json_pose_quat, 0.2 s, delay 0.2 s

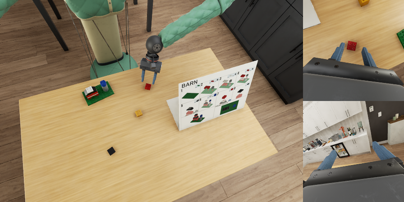R 689 -381 677, 99 15 -7, 14 -98 -14, 110. L 608 106 60, 39 -29 -87, -59 -81 0, 53. Camera 1038 -111 857, -35 21 -91, 39 92 6
{"right": {"position": [0.689, -0.381, 0.677], "rotation": [0.098, -0.732, -0.003, -0.674], "gripper": 0.110}, "left": {"position": [0.608, 0.106, 0.060], "rotation": [0.079, 0.919, -0.302, 0.240], "gripper": 0.053}}

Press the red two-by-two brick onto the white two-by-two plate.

{"right": {"position": [0.688, -0.381, 0.678]}, "left": {"position": [0.612, 0.106, 0.049]}}
